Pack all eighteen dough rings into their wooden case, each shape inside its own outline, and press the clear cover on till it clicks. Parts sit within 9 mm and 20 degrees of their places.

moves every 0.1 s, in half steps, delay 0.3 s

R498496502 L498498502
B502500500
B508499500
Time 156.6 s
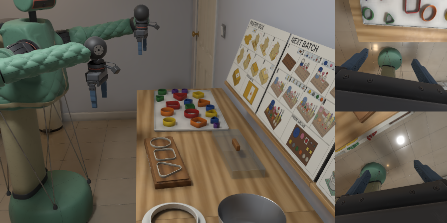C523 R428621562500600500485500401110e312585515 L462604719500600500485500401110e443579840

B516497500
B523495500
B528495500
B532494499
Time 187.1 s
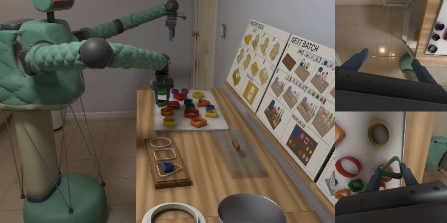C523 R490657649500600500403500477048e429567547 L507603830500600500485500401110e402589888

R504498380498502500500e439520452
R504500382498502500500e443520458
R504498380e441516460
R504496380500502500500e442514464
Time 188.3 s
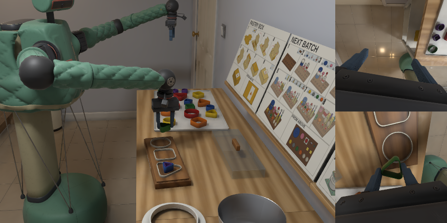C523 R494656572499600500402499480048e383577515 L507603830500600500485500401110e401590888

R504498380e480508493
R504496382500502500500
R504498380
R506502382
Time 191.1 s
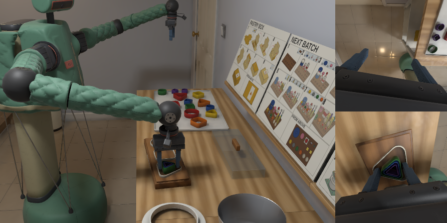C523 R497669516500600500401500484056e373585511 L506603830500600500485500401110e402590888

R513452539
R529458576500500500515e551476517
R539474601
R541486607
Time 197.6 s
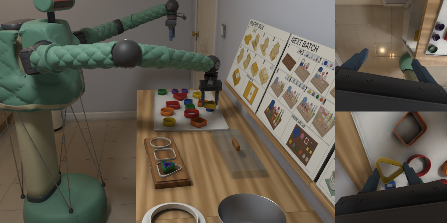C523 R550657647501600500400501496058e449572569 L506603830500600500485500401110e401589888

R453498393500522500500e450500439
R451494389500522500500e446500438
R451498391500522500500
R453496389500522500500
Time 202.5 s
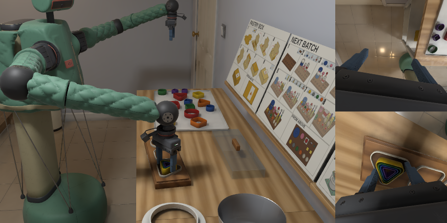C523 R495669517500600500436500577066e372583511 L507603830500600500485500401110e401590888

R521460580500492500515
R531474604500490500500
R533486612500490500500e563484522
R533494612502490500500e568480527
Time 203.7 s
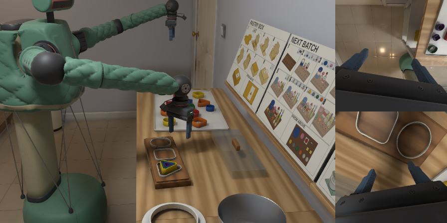C523 R510659568499600499424500565081e395574521 L506603830500600500485500401110e401590888

R531496610500490500500e582490558
R531498610502488500500e582500560
R533496610502488498500e580496563
R531498608500490500500
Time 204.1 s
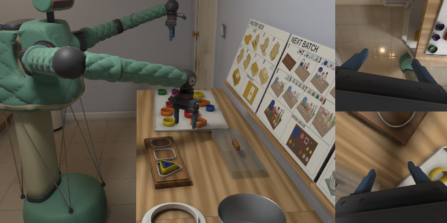C523 R518659592499600499419500558081e409571529 L507603831500600500485500401110e401589888

R531498608500490500500
R531498610500488500500
R531498608502488498500e575506577
R531496606502490498500e571506579
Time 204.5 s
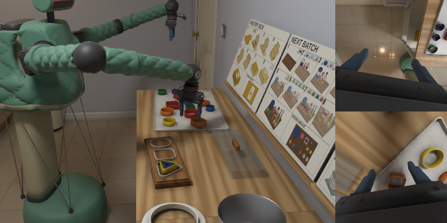C523 R526659618499600499414500551081e428569545 L507604831500600500485500401110e401590888

R531496610500490498500e572506587
R531498608500488500500e570510591
R529498608500488500500
R531498610500490500500
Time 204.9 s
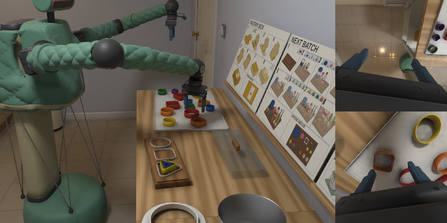C523 R533660642500600500410500544081e442569560 L507603831500600500485500401110e401589888

R531496608500490498500
R531496608502488498500
R531496610502488498500e555520606
R531498606500490498500e551520610
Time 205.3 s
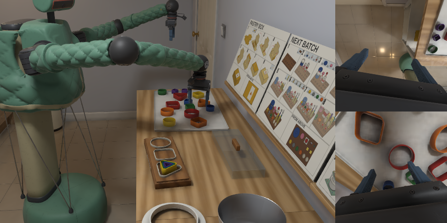C523 R539660662499600499407499537081e451570573 L507604831500600500485500401110e401590888

R531500608500490498500e547524613
R529516606500488500500e542536615
R526530596500490500500
R516540563500494498500
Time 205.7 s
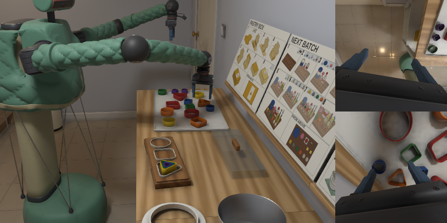C523 R547660688500600499404500529081e463573597 L506604831500600500485500401110e401589888

R508540529
R502524504
hold
hold
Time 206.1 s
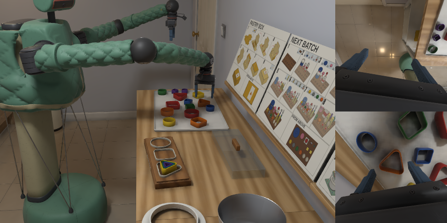C523 R551668702500600499403500524081e467579612 L507604831500600500485500401110e402589888

hold
R496506498500498500500
R496516494500496500500
R498522494
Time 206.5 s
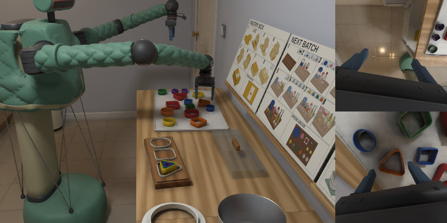C523 R551669702500600499403500524081e468580612 L506603830500600500485500401110e401589888

R498522496
R496518500
R496508500
R498500500
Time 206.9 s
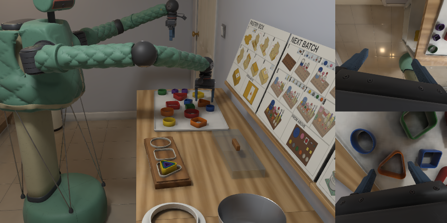C523 R551674702500600499402500522081e468582612 L507604831500600500485500401110e402589888

hold
R498496498502500500478
hold
R498498498500500500500
hold
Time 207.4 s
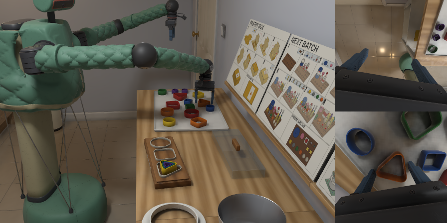C523 R551675702500600499402500522081e468583612 L506603831500600500485500401110e401589888

hold
hold
R498486498
R498466498
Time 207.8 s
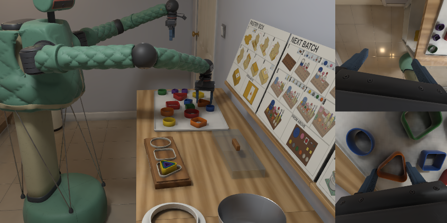C523 R551675702500600500402500522069e468584612 L507603831500600500485500401110e402589888

R495438488
R488416469500498500500
R480420441500496500500
R472440410500494500500e476468434
R467470394500494502500
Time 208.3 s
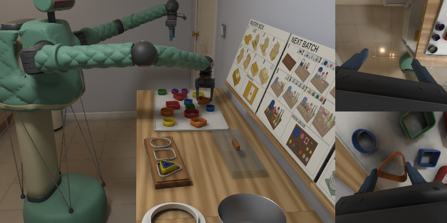C523 R551669701500600500402500522069e467580610 L507604831500600500485500401110e402589888

R467486386500494502500
R465496385500494502500
R466498383500494500500
R465496385500494500500e459502421
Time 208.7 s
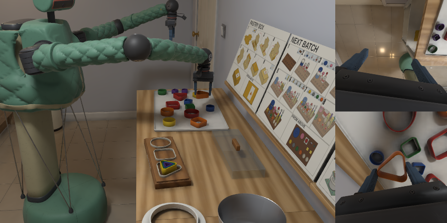C523 R545656682500600500402500518069e459571589 L506603830500600500485500401110e401589888

R463496387500492500500e461504429
R465496387500492500500e457506429
R465498385500494502500e454510431
R465496387500494502500e452508435
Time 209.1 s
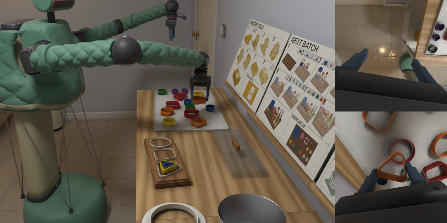C523 R540657661500600500401500514069e451570574 L507603830500600500485500401110e401589888

R465498385500494500500e450510437
R466498383500494500500e446512436
R466498383500494500500e446512440
R464498385500492500500
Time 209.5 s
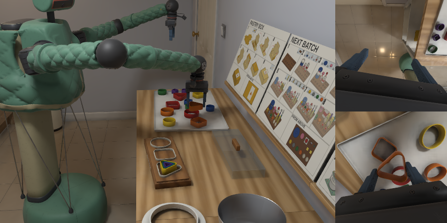C523 R533656638500600500400500509069e439570557 L506603830500600500485500401110e401589888

R465496387500492500500
R465496387498494502500
R466498383498494500500e443508454
R465498387500494500500
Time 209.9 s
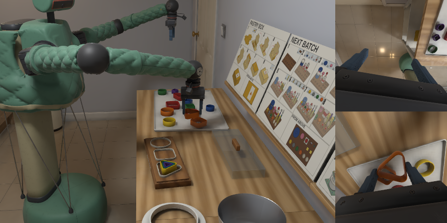C523 R526657614500600500400500504069e425571541 L506603830500600500485500401110e401590888

R466496383500494500500
R465498387500494500500
R466498383500492500500e446514466
R465498385500492500500e448510470
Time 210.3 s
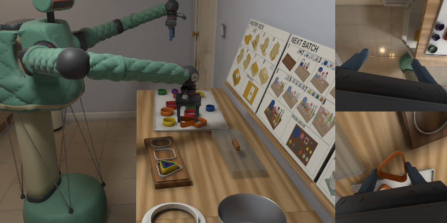C523 R518656587500600500400500498069e407574527 L506603830500600500485500401110e401590888

R466498383500494500500e450512473
R465498387498494500500
R465498387498494500500
R465498387500494500500
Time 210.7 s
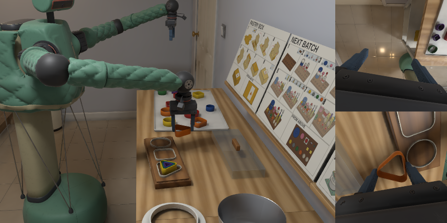C523 R512656566500600500400500493069e396576521 L507603830500600500485500401110e401590888

R465498385500492500500e459512483
R467500388500492500500e467508488
R465502387500494500500e473508490
R470510408500496500500e482512493
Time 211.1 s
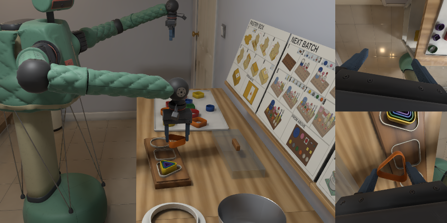C523 R505656543500600500401500489069e383579515 L506603830500600500485500401110e401589888

R480518437498496500500e494516496
R490518467e508512501
R495510488e512506503
R498498498e516498505
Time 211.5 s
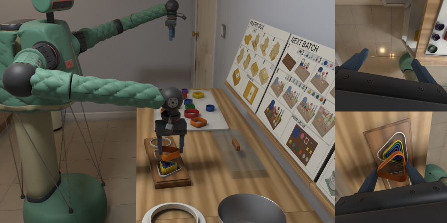C523 R499658520500600501401500484069e373581512 L506603830500600500485500401110e401590888

Re518496505
hold
hold
R498500500
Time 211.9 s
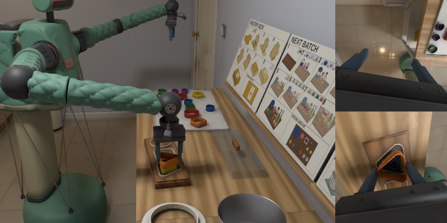C523 R498661516500600500401500483069e372583511 L507603830500600500485500401110e401589888

R498504500500498500500
R498510500
R498516500
R498518500
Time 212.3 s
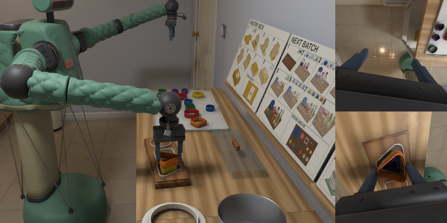C523 R497661516500600500401500483069e372582511 L506603830500600500485500401110e401590888

R498520500
R498520500
R498520500
R498512500
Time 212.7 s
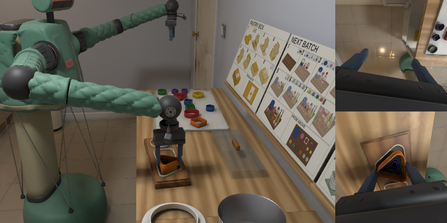C523 R497664516500600500402500482069e373584511 L507603830500600500485500401110e401590888

R498504500500500500510
R498498500500500500508
hold
hold
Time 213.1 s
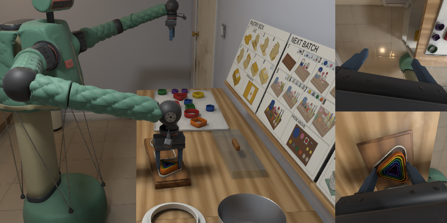C523 R497669516500600500402500482069e374585511 L506603830500600500485500401110e401590888

R498494500
R498476500
R499458508
R503454544500498500500
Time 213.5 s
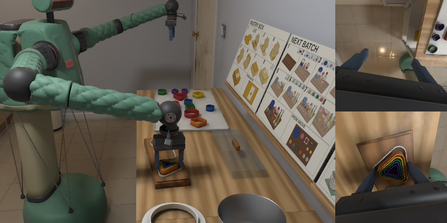C523 R497669516500600500402500482077e374585511 L506603830500600500485500401110e401590888

R507462583500496500516e527482510
R509476609500496500500e535484512
R510486615500496500500e543488515
R508496619500494500500e547488517
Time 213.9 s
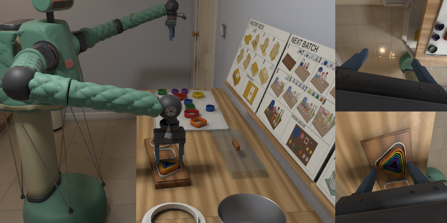C523 R498662522500600500402500481077e374582512 L506603830500600500485500401110e401590888

R510496617500494500500
R509498613502496500500
R508498615502496500500
R508498617502494500500e564488528
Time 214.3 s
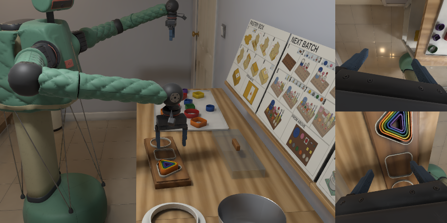C523 R500659543500600499402500478093e379580513 L507603830500600500485500401110e401590888

R510496619500494500500e570484533
R510496617500494500500e570486535
R508498617502494500500e572492537
R509498613502496500500e573492541
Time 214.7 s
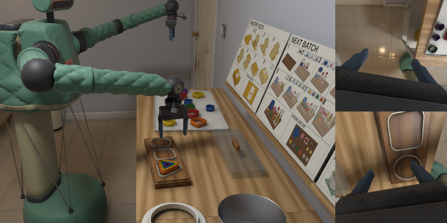C523 R503660566500600500403500475093e389578517 L506603830500600500485500401110e401590888

R508498615500496500500e577492545
R508498615500494500500e575492547
R508498615502494498500e575492551
R510498615502494498500e578492557
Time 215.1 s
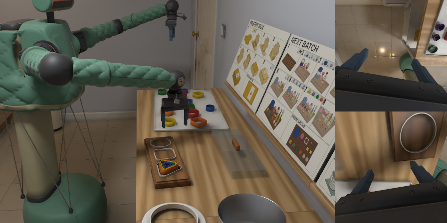C523 R506659594500600499404499471093e405574526 L507604831500600500485500401110e401590888

R511498611e580498561
R508498615500494500500e582496568
R509498613500494500500e578498569
R508496615502494500500e577500573
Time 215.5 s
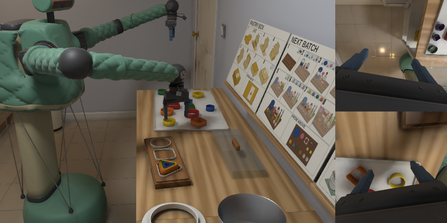C523 R508660618500600499406500467093e419572537 L507603831500600500485500401110e401589888

R508496615502496500500e575500577
R508496615502496500500e575498583
R510498615500494498500
R510496615500494498500
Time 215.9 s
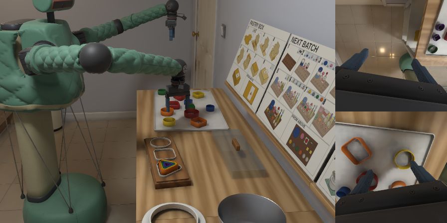C523 R510660639500600499407499464093e430571547 L507604831500600500485500401110e401590888

R509498613500494500500
R509498613502494500500
R509498611e558510594
R509496613500496498500e556508600
